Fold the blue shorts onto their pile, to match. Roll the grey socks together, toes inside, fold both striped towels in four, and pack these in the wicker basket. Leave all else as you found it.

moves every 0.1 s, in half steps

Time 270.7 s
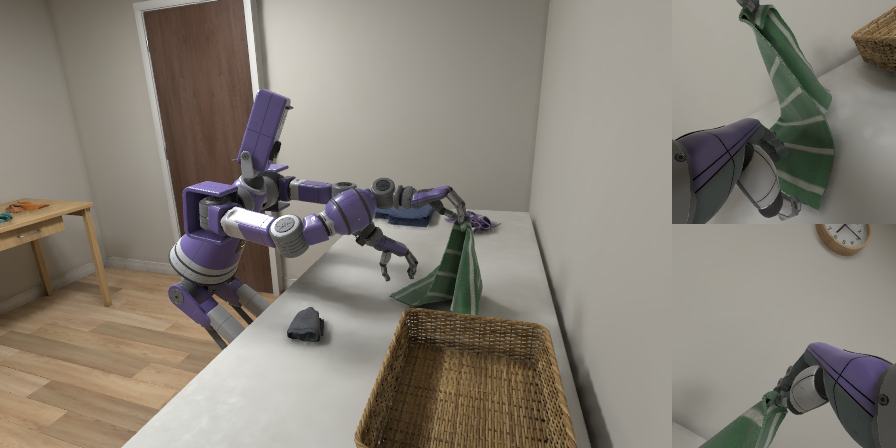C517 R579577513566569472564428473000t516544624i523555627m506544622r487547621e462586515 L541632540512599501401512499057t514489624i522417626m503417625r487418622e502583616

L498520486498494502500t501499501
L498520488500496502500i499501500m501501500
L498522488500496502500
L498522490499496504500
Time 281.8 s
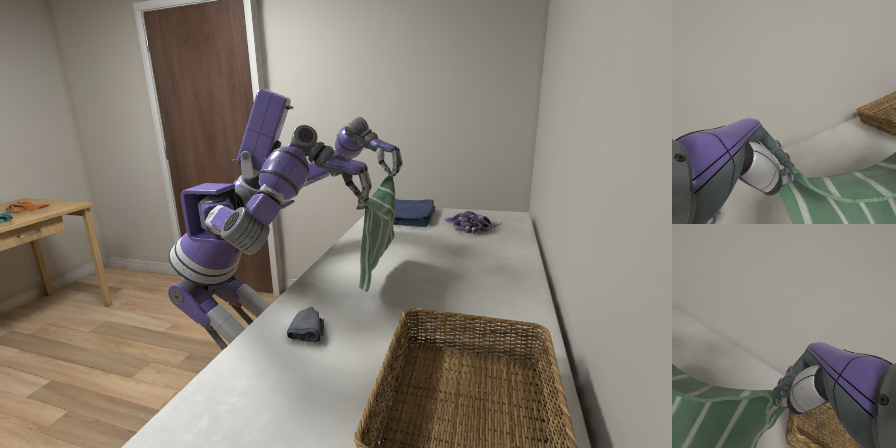C517 R513563526528596502592474470000t516544624i523555627m506544622r487547621e437573493 L545563610513593466409525533000t518458623i523445627m502451623r487452622e495565695

hold
hold
hold
hold
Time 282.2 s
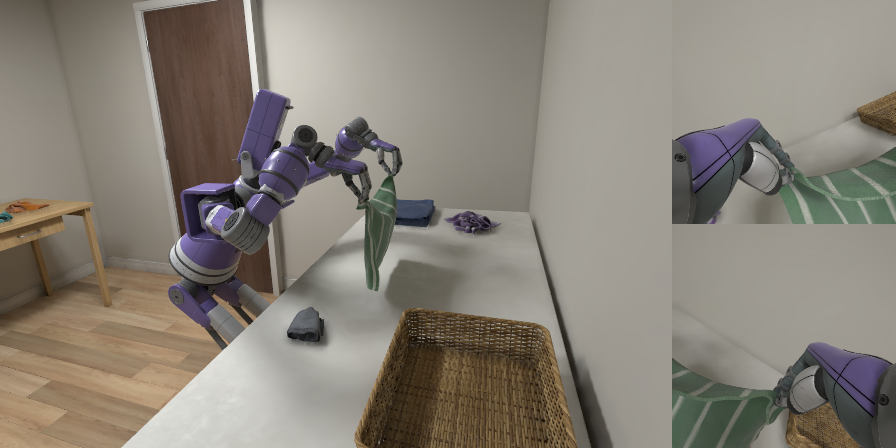C517 R513563526528596502592474470000t516544624i523555627m506544622r487547621e437573493 L545563610513593466409525533000t518458623i523445627m502451623r487452622e495565695

hold
hold
hold
hold
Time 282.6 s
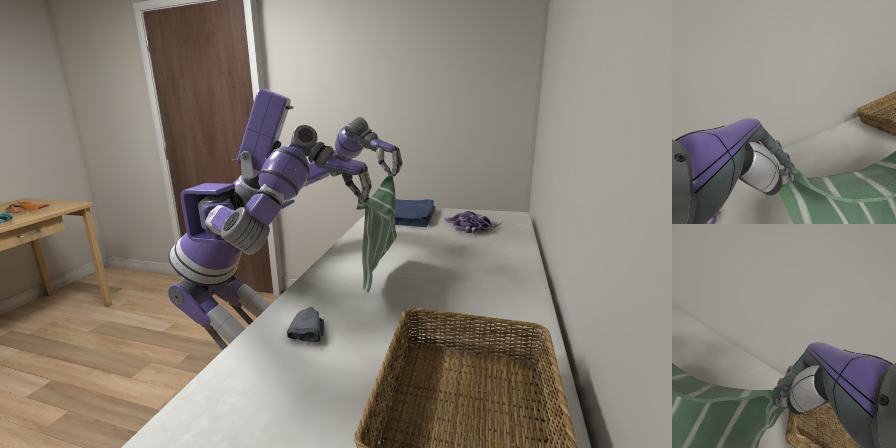C517 R513563526528596502592474470000t516544624i523555627m506544622r487547621e437573493 L545563610513593466409525533000t518458623i523445627m502451623r487452622e495565695

hold
hold
hold
hold
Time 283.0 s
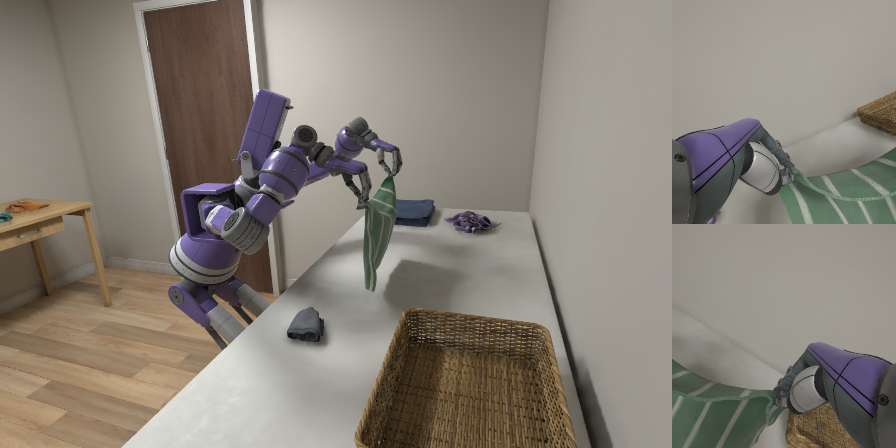C517 R513563526528596502592474470000t516544624i523555627m506544622r487547621e437573493 L545563610513593466409525533000t518458623i523445627m502451623r487452622e495565695

hold
hold
hold
hold
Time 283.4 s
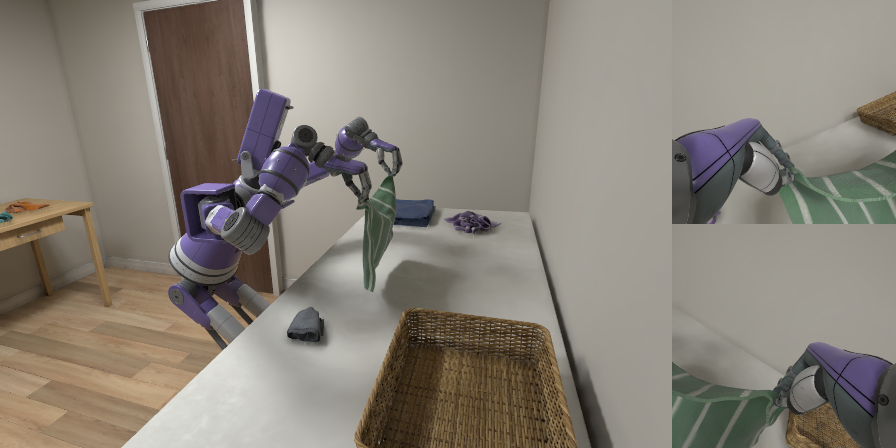C517 R513563526528596502592474470000t516544624i523555627m506544622r487547621e437573493 L545563610513593466409525533000t518458623i523445627m502451623r487452622e495565695

hold
hold
hold
hold
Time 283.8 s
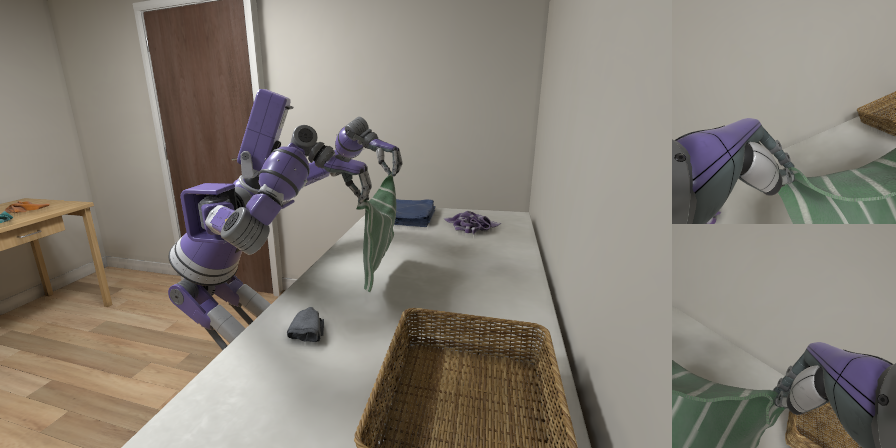C517 R513563526528596502592474470000t516544624i523555627m506544622r487547621e437573493 L545563610513593466409525533000t518458623i523445627m502451623r487452622e495565695

hold
hold
hold
hold
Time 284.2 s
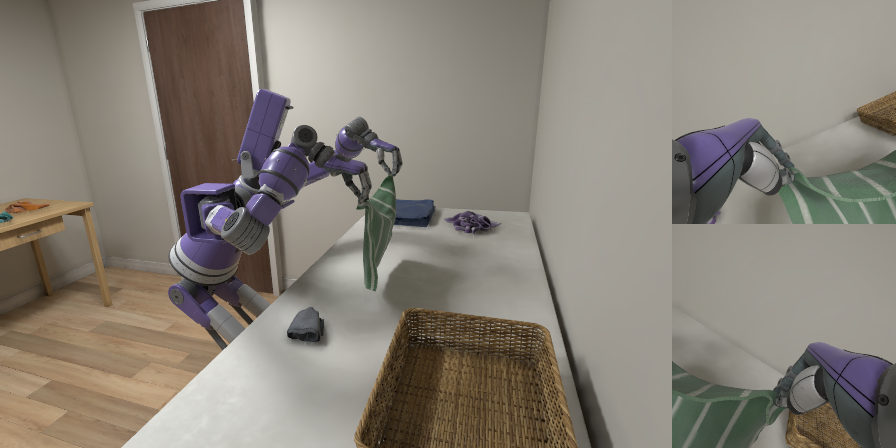C517 R513563526528596502592474470000t516544624i523555627m506544622r487547621e437573493 L545563610513593466409525533000t518458623i523445627m502451623r487452622e495565695

hold
hold
hold
hold
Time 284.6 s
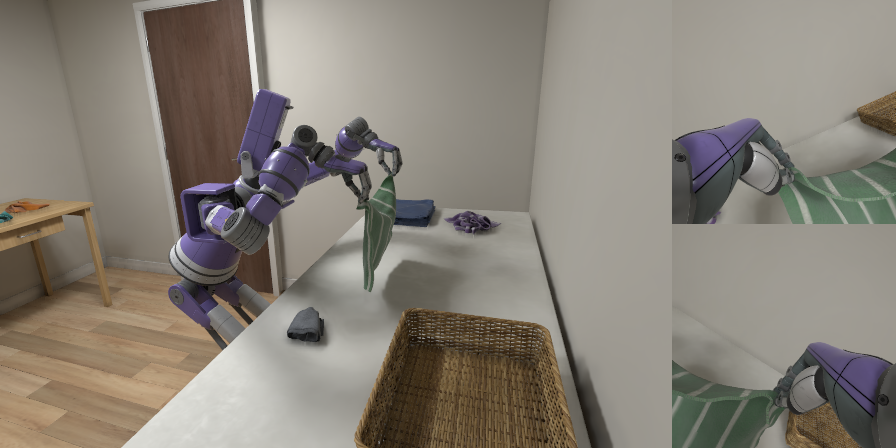C517 R513563526528596502592474470000t516544624i523555627m506544622r487547621e437573493 L545563610513593466409525533000t518458623i523445627m502451623r487452622e495565695

hold
hold
hold
hold
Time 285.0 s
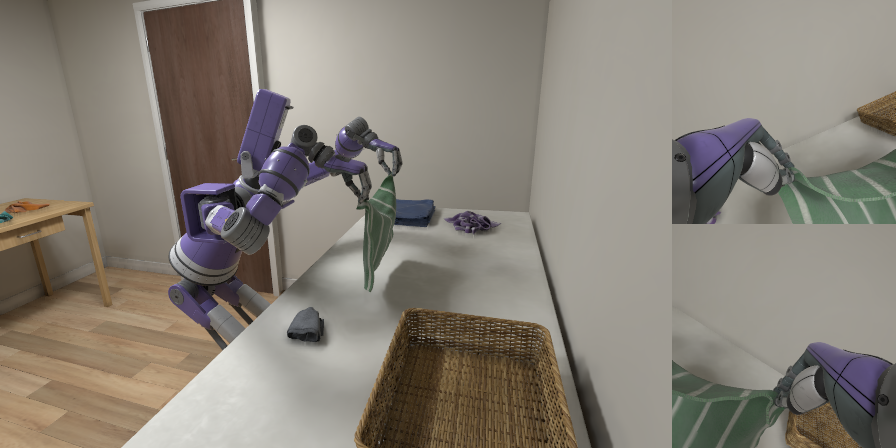C517 R513563526528596502592474470000t516544624i523555627m506544622r487547621e437573493 L545563610513593466409525533000t518458623i523445627m502451623r487452622e495565695

hold
hold
hold
hold
R493504497 L497502509500502500500
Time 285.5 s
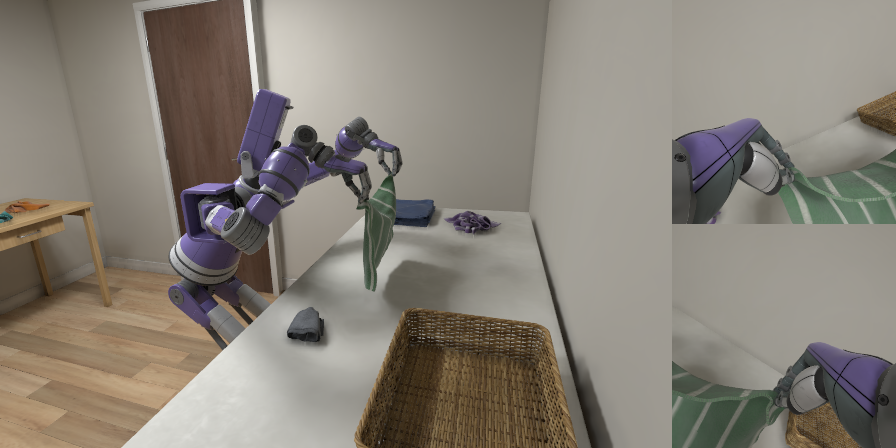C517 R513563526528596502592474470000t516544624i523555627m506544622r487547621e437573493 L545563610513593466409525533000t518458623i523445627m502451623r487452622e495565695

R485510495500500502500 L493502518
R475518494 L487504529502502502500
R468522494503498504500 L482506536503502504500
R464524494503498506500 L480510538503502506500
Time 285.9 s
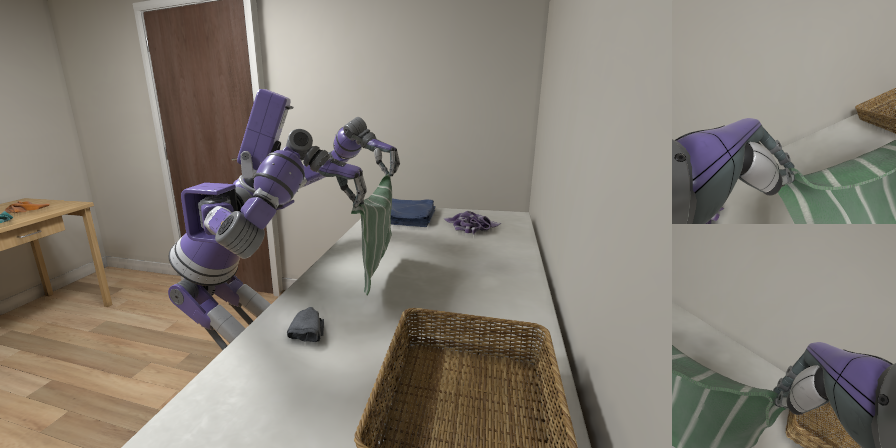C517 R509566525526596503592476470000t516544624i523555627m506544622r487547621e433576490 L542564616512594467409524535000t518458623i523445627m502451623r487452622e492566699

R463522497 L478512534
R462524501501500504500 L473512529501502504500
R462522505501500506500 L468512524501504504500
R463520509501500508500e476500490 L467514520503504506500
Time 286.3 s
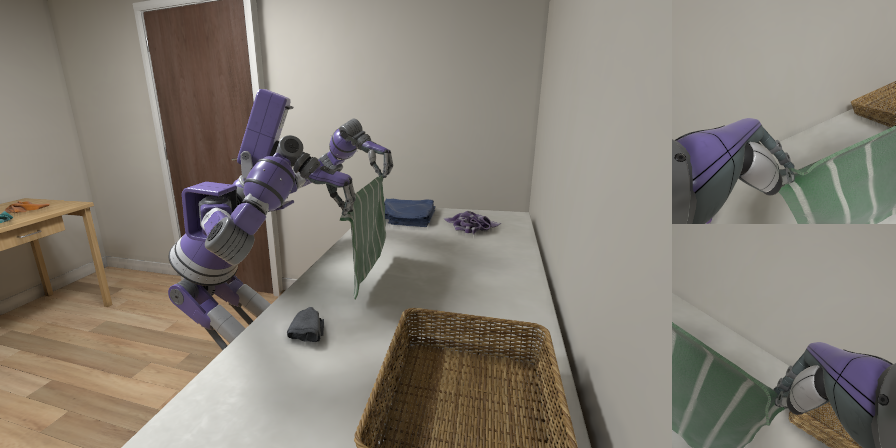C517 R501571525523597504593479471000t516544624i523555627m506544622r487547621e428578488 L536566622509594468409521536000t518458623i523444627m503451623r487452622e487568705

R463518509502500510500 L466514516505502507500
R465516508502500510500 L468514514506502509500m502508496
R471514507501500508500 L472512513503502508500
R479508508501500506500 L479510510503502506500
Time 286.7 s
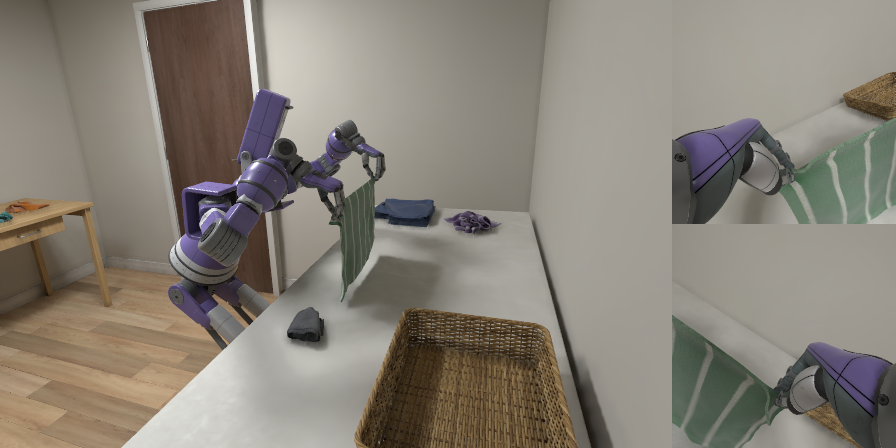C517 R494574527518598505594484471000t516544624i523555627m506544622r487547621e424578486 L530569624503595470409515539000t518458623i523445627m503451623r487452622e484569708

R485506505501500504500 L485508509
R490502500
L498500502500500502500
hold
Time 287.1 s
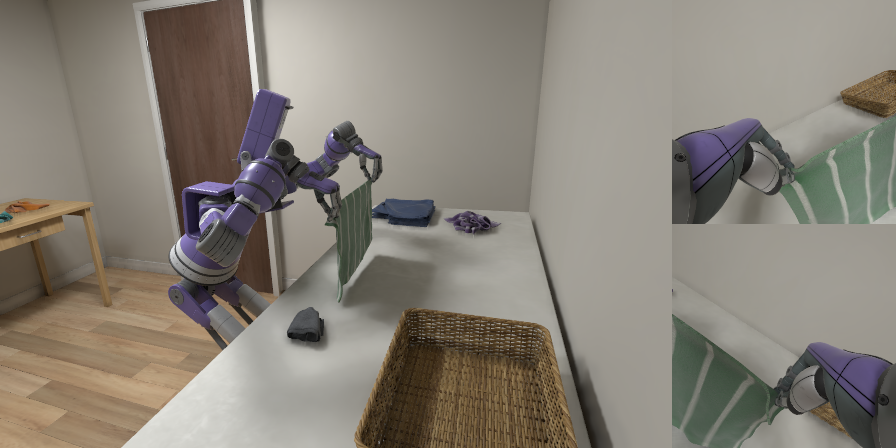C517 R491575528517598506595486471000t516544624i523555627m506544622r487547621e423578486 L527570625502596471409514539000t518458623i523445627m503451623r487452622e483569709

hold
hold
hold
hold
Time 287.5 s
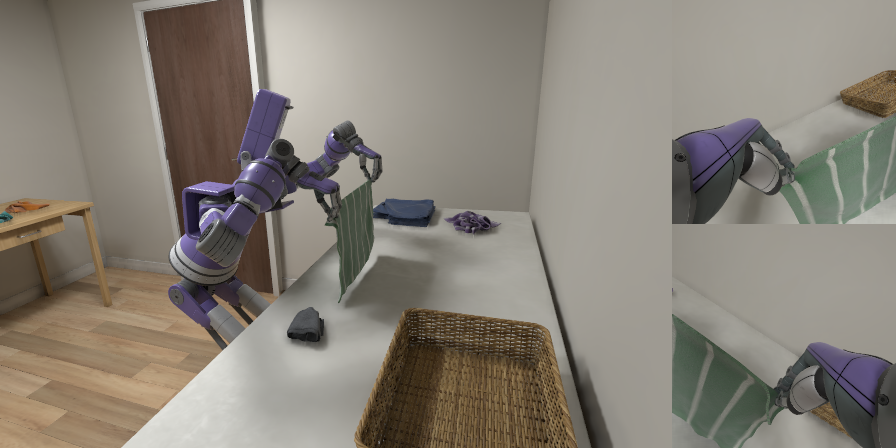C517 R491575528516598506595486471000t516544624i523555627m506544622r487547621e423578486 L527570625501596471409513539000t518458623i523445627m503451623r487452622e483569709

hold
hold
hold
hold
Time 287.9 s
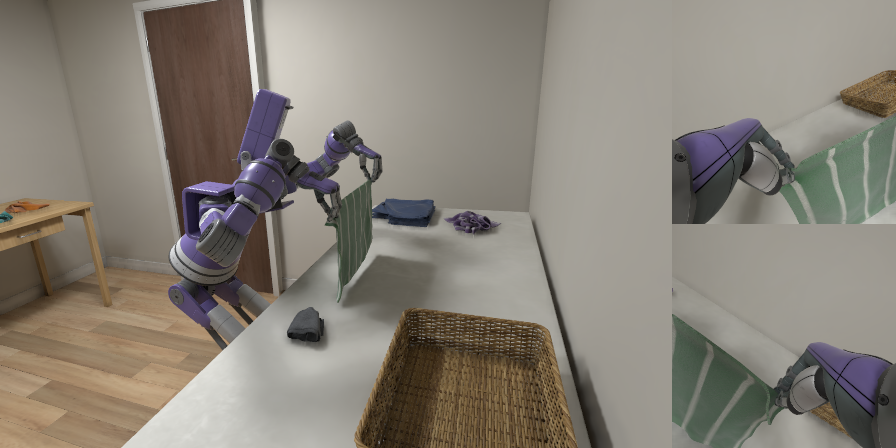C517 R491575528516598506595486471000t516544624i523555627m506544622r487547621e423578486 L527570625501596471409513539000t518458623i523445627m503451623r487452622e483569709

hold
hold
hold
hold
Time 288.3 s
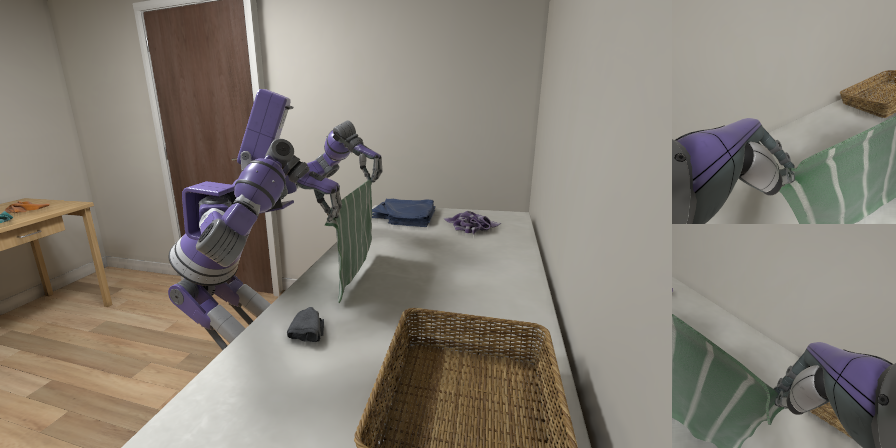C517 R491575528516598506595486471000t516544624i523555627m506544622r487547621e423578486 L527570625501596471409513539000t518458623i523445627m503451623r487452622e483569709

hold
hold
hold
hold
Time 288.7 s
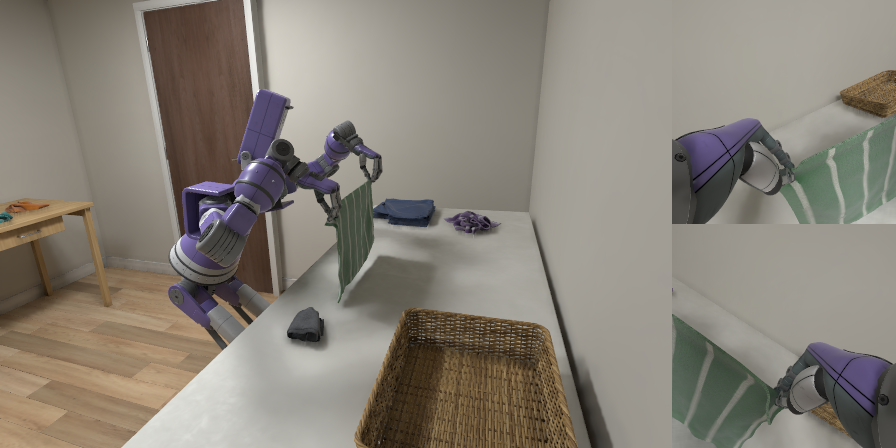C517 R491575528516598506595486471000t516544624i523555627m506544622r487547621e423578486 L527570625501596471409513539000t518458623i523445627m503451623r487452622e483569709

hold
hold
hold
hold
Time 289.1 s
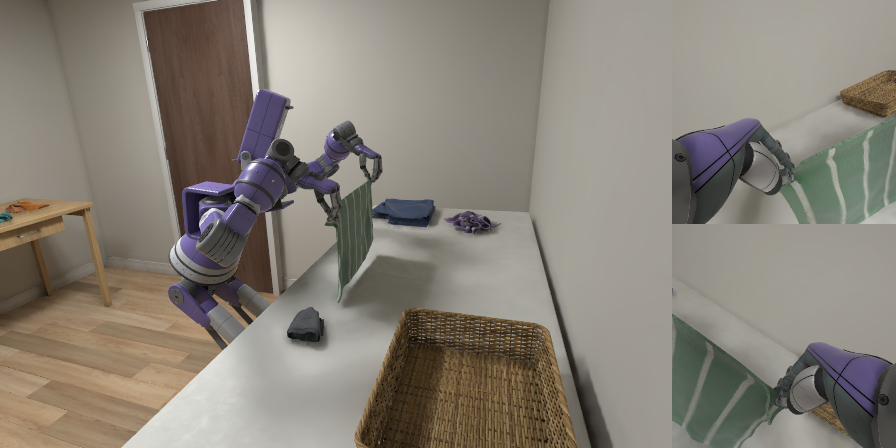C517 R491575528516598506595486471000t516544624i523555627m506544622r487547621e423578486 L527570625501596471409513539000t518458623i523445627m503451623r487452622e483569709

hold
hold
hold
hold
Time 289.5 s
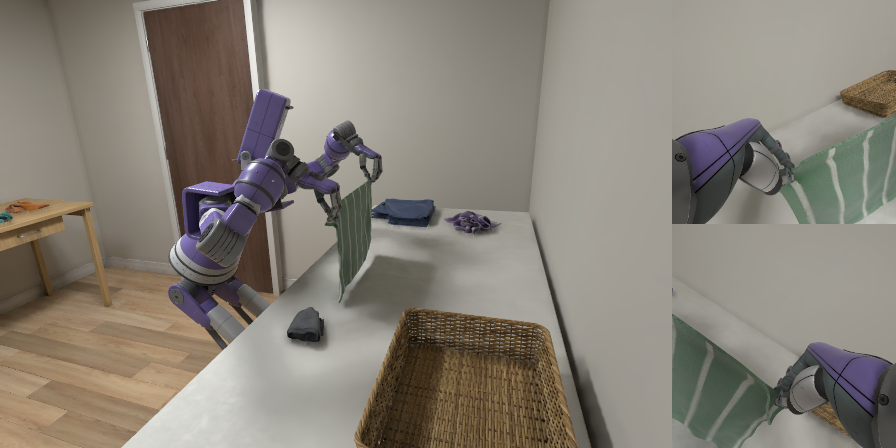C517 R491575528516598506595486471000t516544624i523555627m506544622r487547621e423578486 L527570625501596471409513539000t518458623i523445627m503451623r487452622e483569709

hold
hold
hold
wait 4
R508506497500500502500 L508506499
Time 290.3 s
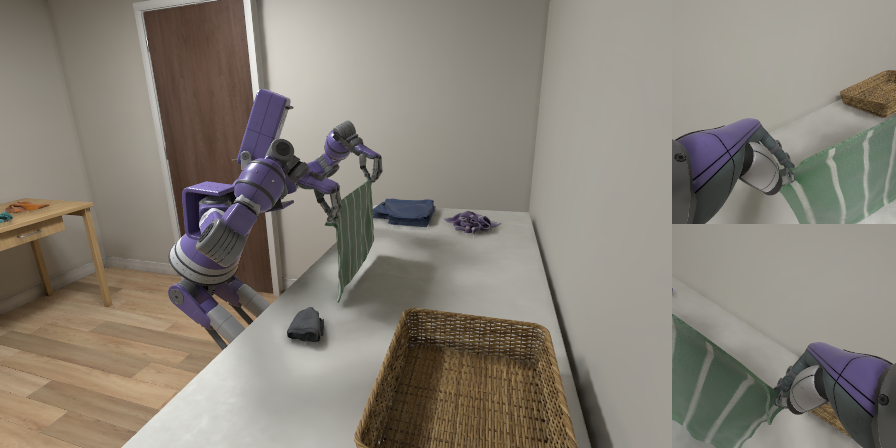C517 R491575528516598506595486471000t516544624i523555627m506544622r487547621e423578486 L527570625501596471409513539000t518458623i523445627m503451623r487452622e483569709

R517514495 L517514493502500502500
R529522491501500504500 L528524487503500504500
R536528487501500506500 L536528483503500504500e514502487
R540528485 L540528483503500504500i496528487e516498485
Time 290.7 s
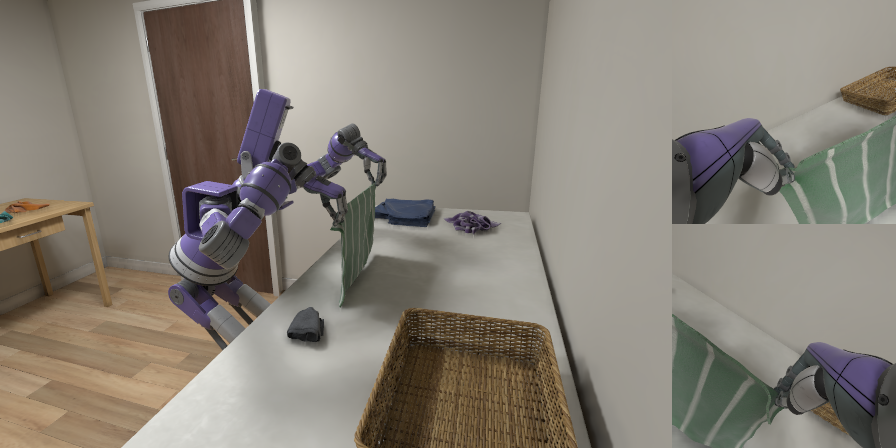C517 R496579527514599507595489471000t516544624i523555627m506544622r487547621e425580487 L532575623499596472409511540000t518458623i523445627m503451623r487452622e486570707

R544526484501500504500 L542524484
R545522482 L544522484500502502500
R546522484501500504500 L546522484501502504500t503464479i497528486m502508496
R547518481 L548520483
